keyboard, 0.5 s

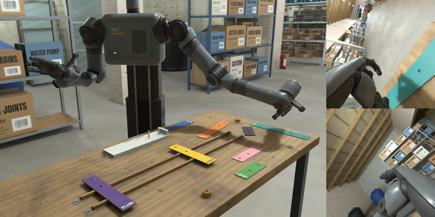R -458 161 1156, 32 -6 -95, -89 -36 -28, 96, tips 17 -13 122, 29 106 123, 6 107 125, -18 107 121. L 544 455 1364, -34 85 39, -67 7 -74, 36, tips 17 -10 113, 27 -82 114, 6 -44 75, -13 -40 66. Base. Camera 525, -1 28 96, 100 2 0

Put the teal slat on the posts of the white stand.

L> f3 i1 q1 j1
